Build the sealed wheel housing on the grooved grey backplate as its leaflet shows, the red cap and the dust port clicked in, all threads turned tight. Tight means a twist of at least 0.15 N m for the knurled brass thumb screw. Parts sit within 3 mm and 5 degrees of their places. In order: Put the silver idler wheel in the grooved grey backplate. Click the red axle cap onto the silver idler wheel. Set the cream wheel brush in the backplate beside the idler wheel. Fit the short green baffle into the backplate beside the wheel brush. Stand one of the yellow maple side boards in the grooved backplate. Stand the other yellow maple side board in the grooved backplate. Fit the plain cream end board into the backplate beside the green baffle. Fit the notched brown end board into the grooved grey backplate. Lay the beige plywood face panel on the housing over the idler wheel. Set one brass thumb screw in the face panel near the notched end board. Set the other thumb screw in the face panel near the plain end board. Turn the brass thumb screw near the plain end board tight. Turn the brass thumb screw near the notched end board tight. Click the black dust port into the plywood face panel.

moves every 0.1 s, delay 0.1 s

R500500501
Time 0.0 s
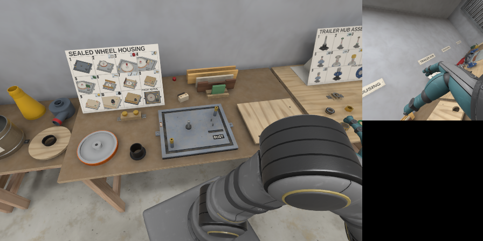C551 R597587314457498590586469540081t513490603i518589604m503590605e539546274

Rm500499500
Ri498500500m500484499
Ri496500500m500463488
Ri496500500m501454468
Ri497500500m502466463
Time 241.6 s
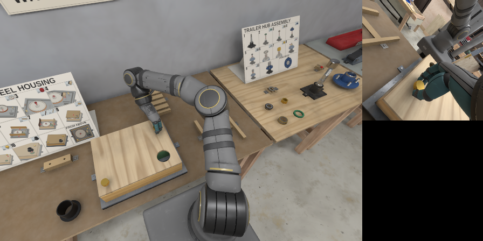C551 R478645360500600500550500414022t512521605i518555606m503556606e526589337

R500500500500519500500t502517495i499490497m501497498
R500500500500533500500t503526490i499485494m501494497
R501500500500545500500t504526490i499484494m500494497
R501499499500555500500t504526490i499482493m500491497
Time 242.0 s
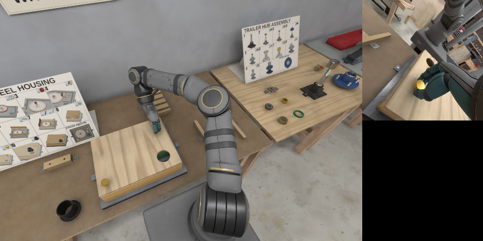C551 R478646360500600500530500404018t511524604i518554605m504554605e528589337

R501499499500556500500
R501499500500543500500t505526490m500492497
hold
R500499500t506525491i500484494m500493497
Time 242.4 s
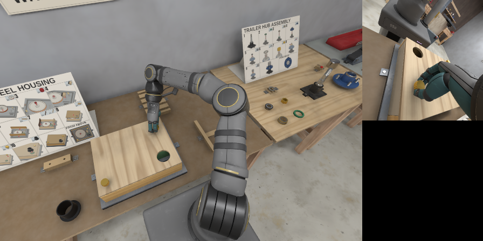C551 R478646360500600500477500403017t510524604i517553605m503553605e538586335

Rt506523491i500485494
Rt506520493i499487495m501495498
hold
R501499500500501501500t505521493i498486495
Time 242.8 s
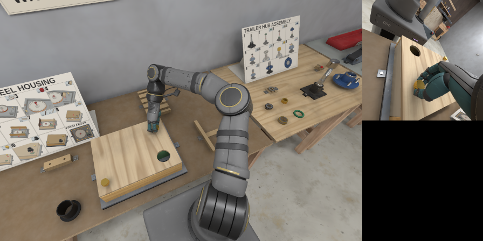C551 R478646360500600500471500404017t511524604i518554605m503553605e540585334

R501499500500508501500t505522492i499485495m500494498
R501499500500516500500t506523492
R501499500500525500500
R501499499500531500500e524491489
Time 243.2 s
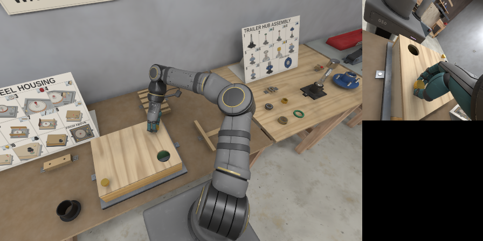C551 R478646360500600500463500407017t511524604i519554605m503553605e541585334

R501499499500535500500t506521493
R501499499500537500500
R501499500500538500500t506520493i498486495m501495498
R500499500500538500500
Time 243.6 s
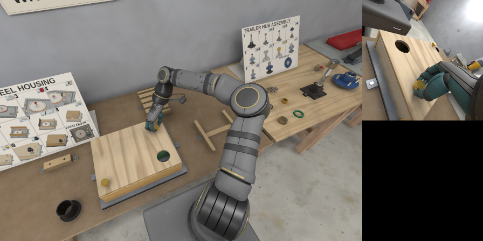C551 R478646359500600500433500426017t511524604i519553605m503553605e548581330

R501499500500538501500t507519494i499488496
R501500500500538501500
R501500500500538501500m500494498
R500500500500538500500t508519494
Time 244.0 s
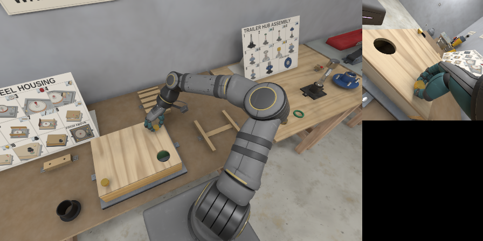C551 R478646359500600500409500458017t510524604i519553605m504554605e555575323

R500499501500538500500
R500499501500538500500
R500499501500538500500
R501500501500538500500
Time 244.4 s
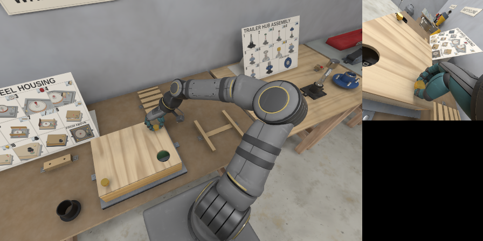C551 R478646359500600500400500497017t510524604i520553605m503555605e556567315

R501500501500538500500t510518494m500493497
R501500502500536500500
R501500502500527500500t513517495
R500500501500498500500
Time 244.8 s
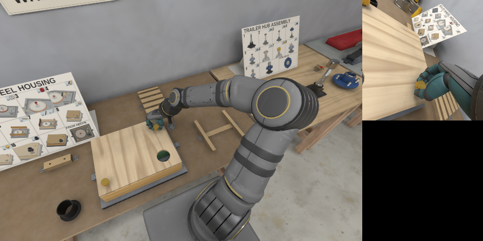C551 R478646359500600500406500535016t513525604i520551605m503556606e551558307

Rt505515495m500490497
Rt498509496m500490496
Rt493507497i499493497m501494498
hold
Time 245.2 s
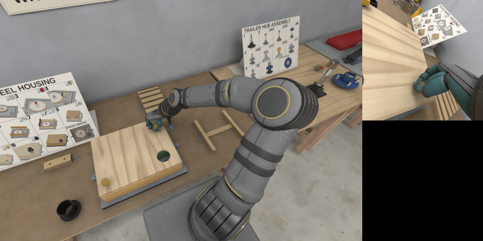C551 R477646359500600500405500531006t522533602i519549604m502554605e551558307

R503499503t495507497
Rt494503499i499497499m501496499
R503498503t492495501i499504500m500501499
Rt491487503i500509501m500504500
Rt491486503i500509501m500504500
Rt490487502i499508501m500504500
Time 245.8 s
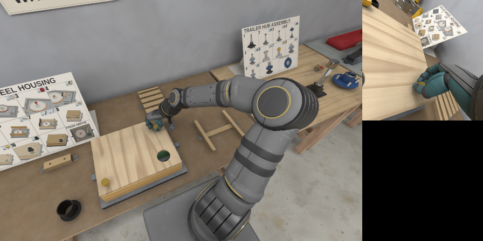C551 R478646359500600500405500530013t520529603i518553605m503557605e551558307

Rt495493500i499504500m500502500
Rt499498500i500501500
Rt501501500
Ri500499500m500499500
hold
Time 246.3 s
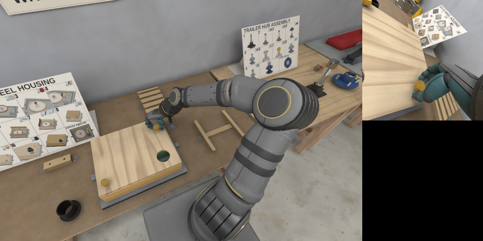C551 R478645359500600500405500530030t512518605i518560605m503560605e551558307

hold
hold
R499499500
hold
hold
R500500500
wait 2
R501500501500492500500t501499500i500501500m500501500
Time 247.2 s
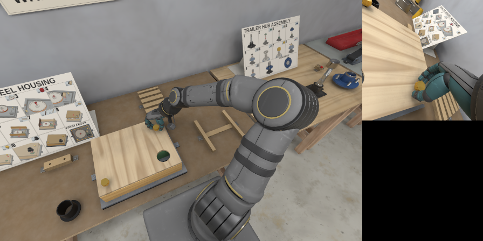C551 R478645359500600500404500530028t512519605i518560605m503559605e551558307

R501500501500482500500
R501500501500462500500
R501500501500445500500
R501500502500432500500
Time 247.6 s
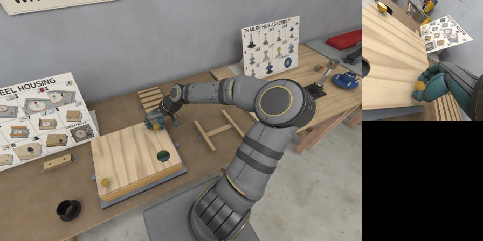C551 R478645359500600500400500508030t513518605i518561605m503560605e554562310

R502501502500425500500
R502502502500423500500
R501502501500422500500
R500501501499423500500
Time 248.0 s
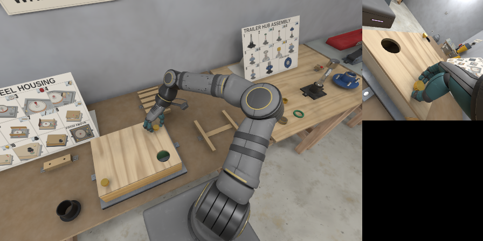C551 R478645359500600501424500435030t513518605i518561605m503560605e553577326

R500500501499426499500
R499500500499446499500
R500499500500468499500
hold
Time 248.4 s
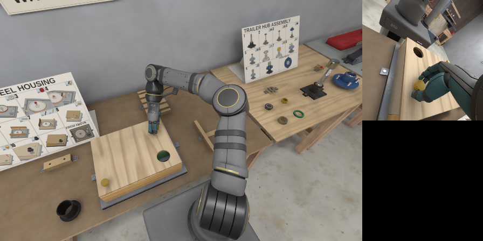C551 R478646360499600500486500401030t513518605i518561605m503560605e538587335

hold
hold
hold
R500500500500501500500t500504500i500497500m500497500
R500500500500502500500t500506500i500495500m500495500
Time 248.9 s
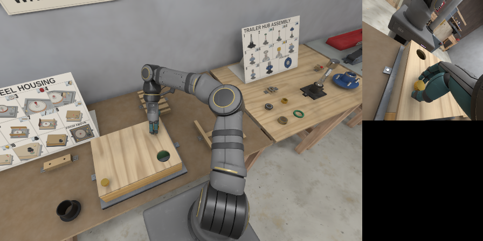C551 R478646360500600500493500400030t513518605i518561605m503560605e536587336

R500500500500504500500t500506500i500495500m500495500
R500499500500506500500t500505500i500495500m500495500
R500499500500512500500t500505498i500497499m500499499
R500499500500518500500t501515495i500491497m500497498
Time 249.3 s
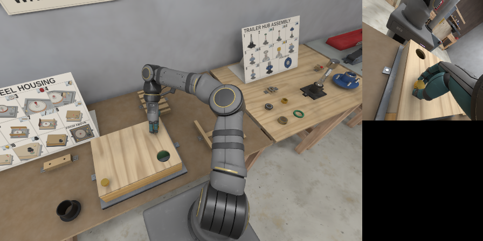C551 R478646360500600500490500401021t513522605i518556606m503555605e536587336

R500500500500526500500t502524491i499485495m500494497
R500499500500532500500t503525490i499484494m500493497
R500499500500535500500t504525490i499484494m501492497
R500499500500537500500t505525490i499484494e528489487
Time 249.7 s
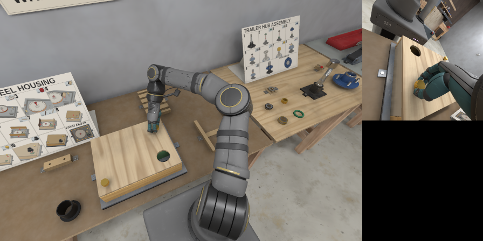C551 R478646360500600500467500406017t511525604i518554605m503554604e541585334

R499499500500537501500m501492497
R499499500500537501500t509525490m500491497
R499499501500530501500
R499500500500500500500t513525490
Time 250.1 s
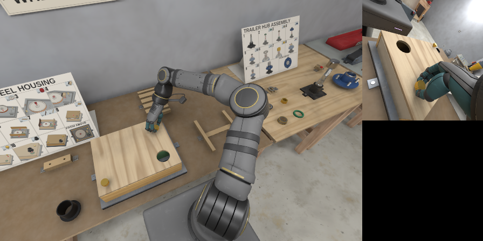C551 R478646360500600500434500425016t506525603i519552604m504555605e549581330

R499500501
Rt517525490m500490496
hold
hold
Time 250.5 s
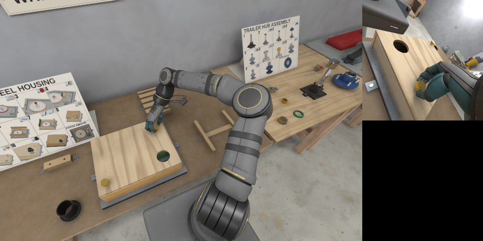C551 R478646359500600500433500426015t506525603i519552604m503555605e549581330

Ri498487495m500491497
Rt508512497i499494498m500496499
R500498501t499500500i499500500m501500500
Rt500499500i500501500m500501500
Rt500499500i500502500m500502500
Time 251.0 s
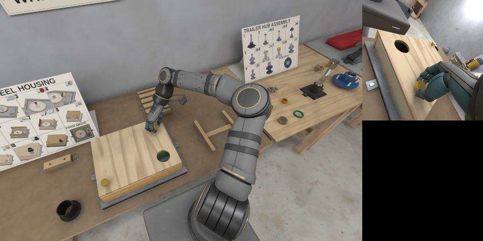C551 R478646359500600500434500425017t506524604i520552605m503555605e549581330

Rt501498500i500502500m500502500
Rt501497500i500503500m500503500
R500500500t501497500i500503500
Rm500500499
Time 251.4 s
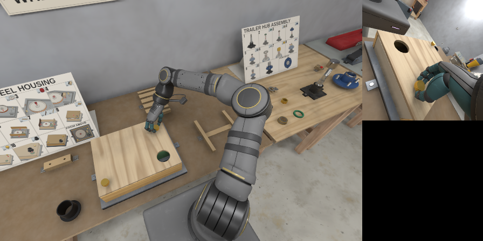C551 R478646360500600500434500425024t506521604i520556605m503559605e549581330

R499498499t502497500i499502500m500501500
R498485498t504496500i499503500m500503500
R496470493t504497500i499503500
R487460480500501500500t504498500i499503500
R478458464500502500500
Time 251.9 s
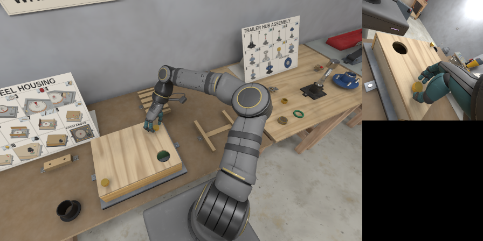C551 R478643359500600500434500425031t510517604i519560605m503561605e549580329

R467466450
R462476441500502500500
R459486436499502500500
R458493434499502500500
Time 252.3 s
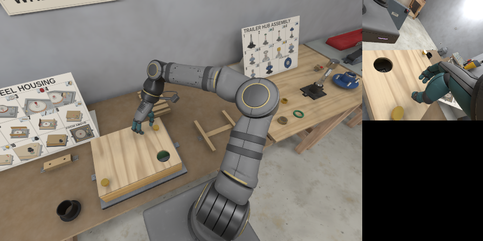C551 R469631346500600501433501426033t512516604i518562605m503562605e548571324

R458498434499502500500t500500501
R457501434
R457504434500502501500
R458508435500502501500
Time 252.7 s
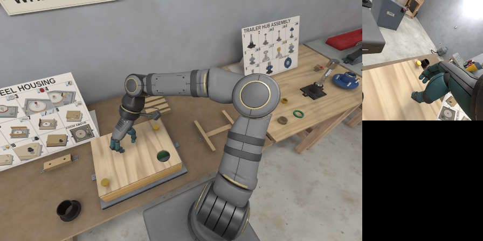C551 R456630326501600500431501428033t512516604i518562605m503562605e543565320

R462515440
R468521449499502501500
R478526466
R488528481
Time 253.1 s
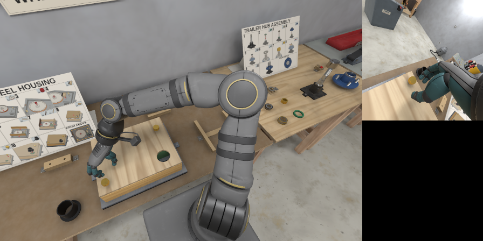C551 R444633307501600501430501429033t512516605i518562605m503562605e534561318

R496528493
R499526498500500500500
R500518500
hold
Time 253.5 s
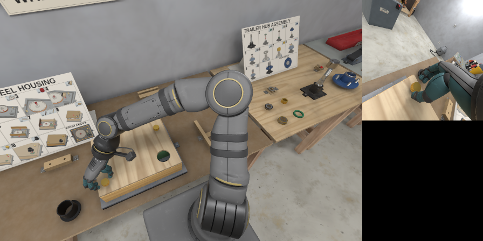C551 R441642302500600500429500429033t512516605i518562605m503562605e529563321

hold
R501501501
hold
hold
hold
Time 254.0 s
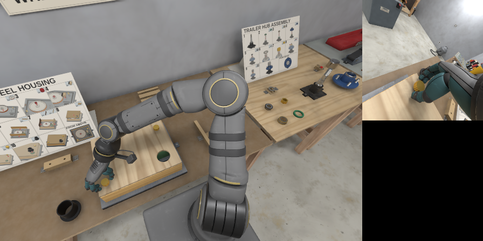C551 R441645302500600500429500429033t512516605i518562605m503562605e528564321

hold
R501499501
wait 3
R501500501500492500500t500502500i500499501m500499501
R501500501500482500500t501507499i500498500m500499500
R500500501500464500500t500501500i500499500m500499500
